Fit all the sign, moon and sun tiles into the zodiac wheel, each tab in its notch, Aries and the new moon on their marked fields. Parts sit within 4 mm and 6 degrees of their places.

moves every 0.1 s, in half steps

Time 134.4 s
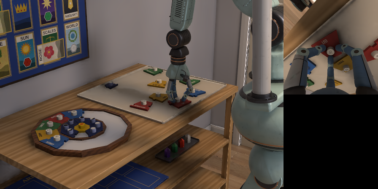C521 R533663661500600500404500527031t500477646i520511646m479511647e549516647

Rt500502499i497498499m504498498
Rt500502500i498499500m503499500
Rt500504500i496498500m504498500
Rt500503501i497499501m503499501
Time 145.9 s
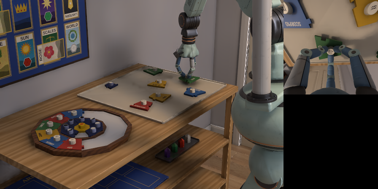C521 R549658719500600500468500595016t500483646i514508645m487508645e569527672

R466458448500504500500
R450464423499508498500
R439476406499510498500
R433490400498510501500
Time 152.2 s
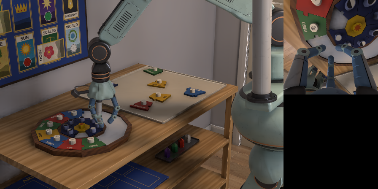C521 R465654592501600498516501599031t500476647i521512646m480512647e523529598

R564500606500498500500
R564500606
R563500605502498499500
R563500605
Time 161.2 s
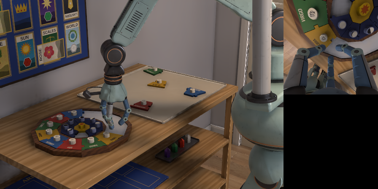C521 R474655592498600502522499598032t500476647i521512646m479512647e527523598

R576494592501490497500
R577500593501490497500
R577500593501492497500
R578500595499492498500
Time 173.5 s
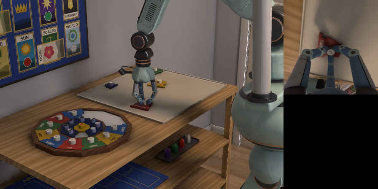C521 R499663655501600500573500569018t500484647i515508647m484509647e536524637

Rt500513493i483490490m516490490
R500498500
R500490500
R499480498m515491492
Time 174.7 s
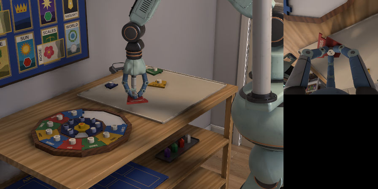C521 R489651641501600500500500600016t500485646i514508646m485509646e537516627

R468500452499420498500
R468500452498418501500
R469500451498418501500
R469500451500418500500
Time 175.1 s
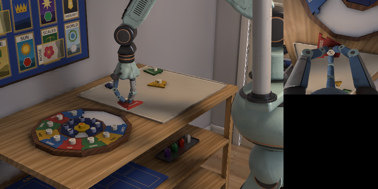C521 R482651630501600500441500581016t500485646i514508646m485509646e533518621

R467500450500418500500
R467500450498420501500
R468500449498420501500
R468502452500420500500
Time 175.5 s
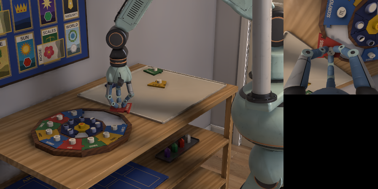C521 R475651619500600500405500533016t500485646i514508646m485509646e530520615

R471510457500424500500
R474518462500434500500
R483522473500456500500
R490524485498476501500
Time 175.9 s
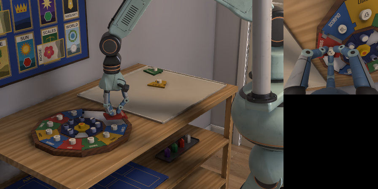C521 R471655612501600500400501491016t500485646i514508646m485509646e526525610

R496520493498490501500
R499514498
R500506500
hold
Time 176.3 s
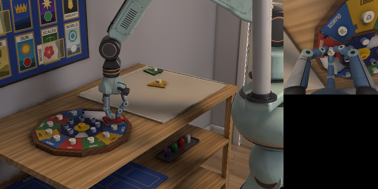C521 R470658611500600499401500488016t500485646i514508646m485509646e525527610

hold
hold
R501504502500502500500
R503508501498506501500
R503512501
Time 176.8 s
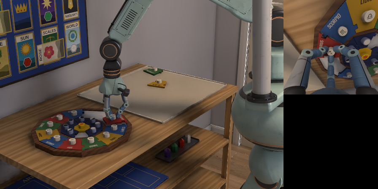C521 R471659611500600499400500491016t500485646i514508646m485509646e525527610

R502514499
R500512500
R500510500
hold
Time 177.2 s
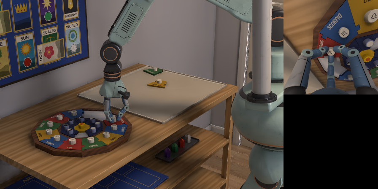C521 R471662611500600499400500491016t500485646i514508646m485509646e524529610

hold
hold
Rt500506498i491495496m507495497
Rt500501500i499500500m501500500
Rt500498500i502501500m498501500
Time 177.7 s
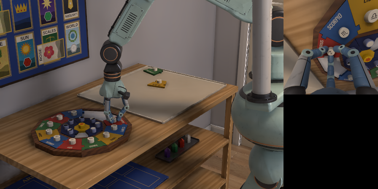C521 R471662611500600499400500491018t500484647i514508647m484509647e524529610

Rt500496499i503502499m497502499
Rt500493499i505503499m495503499
Rt500494500i505503500m495503500
Rm498501501
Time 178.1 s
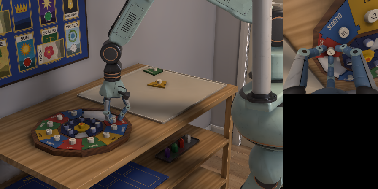C521 R471662611500600499400500491029t500478646i519511646m480512646e524529610

hold
R500498500
R500492500
R500482504
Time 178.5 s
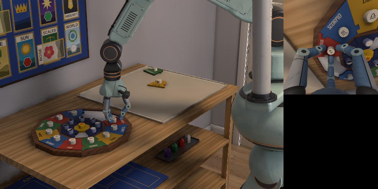C521 R471660611500600499400500491031t500477646i521512646m479512647e524529610

R504474510
R509474530
R518476559503500501500
R527480589
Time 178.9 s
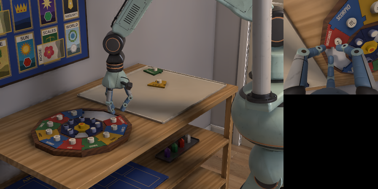C521 R474655621499600500400499491031t500477646i521512646m480512647e527524614

R534490611503498501500
R536498622503498501500
R538500625504498502500
R536498626
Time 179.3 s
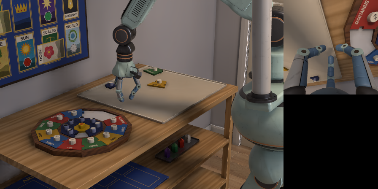C521 R481654647498600501401498489031t500477646i521512646m480512647e532522627

R538498625503498501500
R538500625504498500500
R538502625506500501500
R536500626504500502500
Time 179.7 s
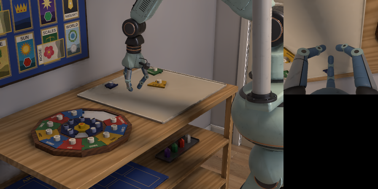C521 R489654675497600503401497489031t500477646i521512646m480512647e538524641

R538500625504498502500
R538500625
R537500623504498500500
R538500625506498501500
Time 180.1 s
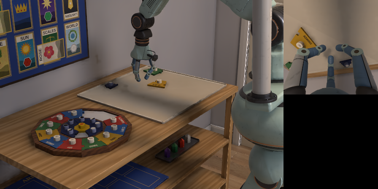C521 R497654703496600505401496487031t500477646i521512646m480512647e544529655

R538500622
R537500623504500502500
R537500623
R536500622503498501500
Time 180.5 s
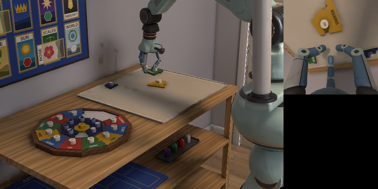C521 R505654729494600506401495486031t500477646i521512646m480512647e550539667

R538500625506498501500
R536506619
R533510609504500502500
R524516584
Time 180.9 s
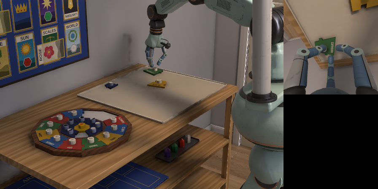C521 R512656754493599508401494485031t500477646i521512646m480512647e557558678

R515518554503498501500
R504516526
R502512511503500501500
R499508503
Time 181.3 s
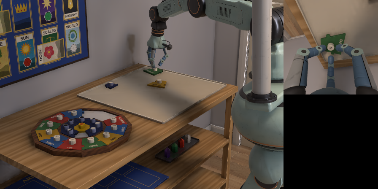C521 R514659759493599508401494484031t500477646i521512646m480512647e559571681

hold
hold
hold
R498506501
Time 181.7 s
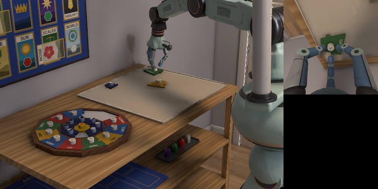C521 R513659759493599509401494484031t500477646i521512646m480512647e559571681

R498512501
R499518498
R502520496
R514514482494500494500
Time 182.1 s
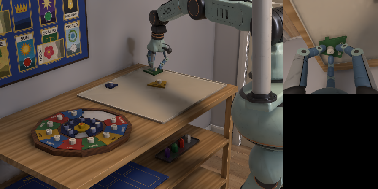C521 R514663759493599508401495484031t500477646i521512646m480512647e558573681

R526502470486500490500
R525496468486500490500
R518498477490500492500
R505502492
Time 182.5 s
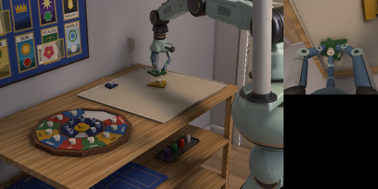C521 R519663753500600500401500485031t500477646i521512646m479512647e558570681

R496508505
hold
hold
hold
hold
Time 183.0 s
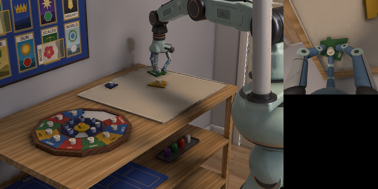C521 R518664754500600500401500485031t500477646i521512646m479512647e558574681

Rt500505501i496498501m505497500
Rt500510501i491495501
Rt500505500i494497500m505497500
Rt500505499i494497499m505497499
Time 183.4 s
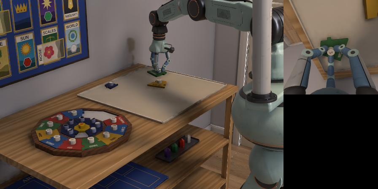C521 R518664754500600500401500485019t500483647i515509647m484510647e558574681

Rt500504498i496498498m504498498
Rt500509497i490494495m509494495
Rt500513494i484491491m515491491
Rt500514493i483490490m517490490
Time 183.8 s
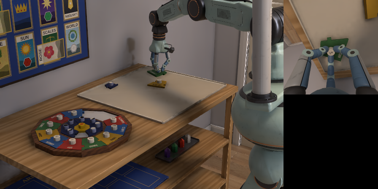C521 R518664754500600500401500485016t500485646i514508647m485509646e558574681

R500498500
R500490500m516490491
R499480498500502500500t500512494
R494466487500508500500
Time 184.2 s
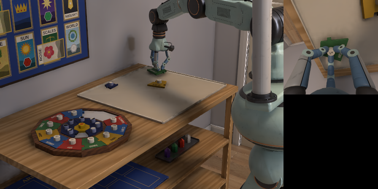C521 R518661753500600500401500486016t500486646i514508647m485509646e558572681

R486458471500518500500
R473456441500536500500
R460464414500552500500
R452474393500564500500
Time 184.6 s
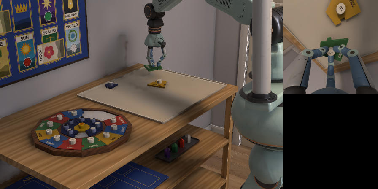C521 R511652739500600501401500517016t500486646i514508647m485509646e555551675

R450490385498570501500
R449498384497572499500
R449500384497572499500
R449500384498572501500
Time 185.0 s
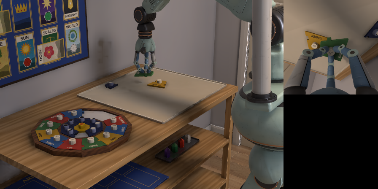C521 R500651713500600500425500566016t500486646i514508647m485509646e547537663

R449500384498572501500
R447500385500572500500
R447500385500572500500
R450500385498572501500
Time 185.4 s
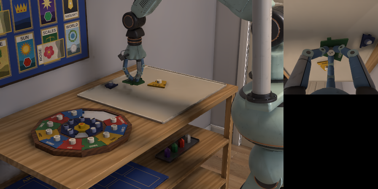C521 R489651687501600501470500595016t500486646i514508647m485509646e540530650

R449500384498574501500
R449500384498572501500
R446500383498572501500
R447500385498572501500
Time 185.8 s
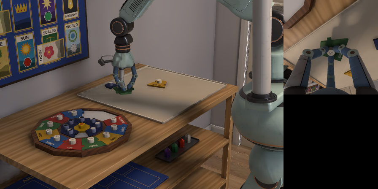C521 R477652661501600500524500597016t500486646i514508647m485509646e534527637

R450500385498572501500
R449500384498574501500
R448502386500572500500
R452510393500568500500
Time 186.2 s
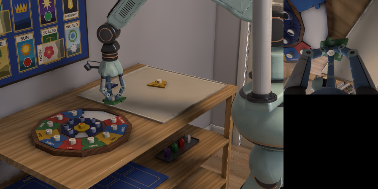C521 R466652636501600500570499571016t500486646i514508647m485509646e528528624

R459518408498558501500
R473522437498540501500
R485522465498522501500
R493520485498510501500
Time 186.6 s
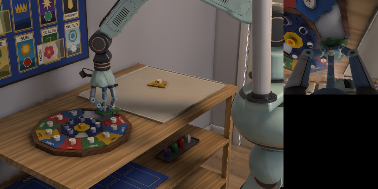C521 R461657624501600499586499550016t500486646i514508647m485509646e523532616

R498514497
R501508502
hold
hold
hold
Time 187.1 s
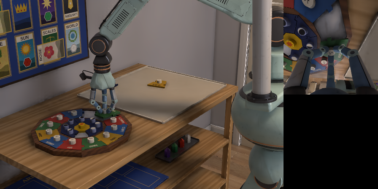C521 R461658624501600499587500550016t500486646i514508647m485509646e522534616

R497504499
R497508499
R497510499
R500512500
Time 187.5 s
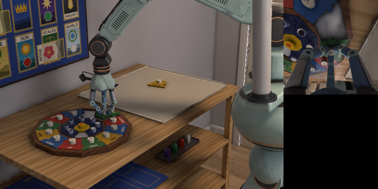C521 R461660624501600499587500550016t500486646i514508647m485509646e522535616

R500512500
R500510500
R500506500i484491490m516489490
hold
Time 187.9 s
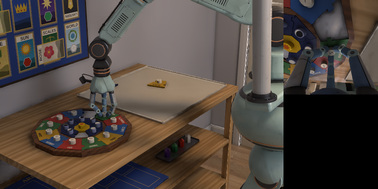C521 R461662624501600499587500550016t500486646i513508646m485509646e521537616

hold
hold
Rt500506497i492496496m508494496
Rt500501500i500500501m501500500
Rt500498500i502501500m498501500
